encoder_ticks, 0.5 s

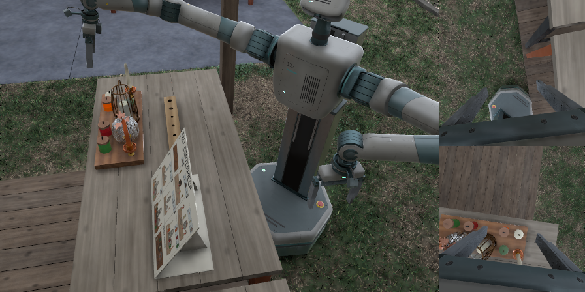R joints 128 75 -115 54 -91 93 -163, 546 -805 293, 17 -13 -98, -65 -76 -1, 128. L joints 124 61 -123 133 -83 80 -66, 464 349 146, 0 2 -100, 74 -67 -1, 128. Torso joints 683. Base. Camera 1237 485 1065, -56 -45 -70, -63 77 2
3509,2904,739,2666,1012,3106,196,128,3454,2747,651,3557,1108,2954,1298,128,683,0,0,2048

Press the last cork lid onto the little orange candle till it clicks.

3505,2894,740,2639,1011,3105,179,128,3455,2748,650,3558,1109,2955,1298,128,683,0,0,2048
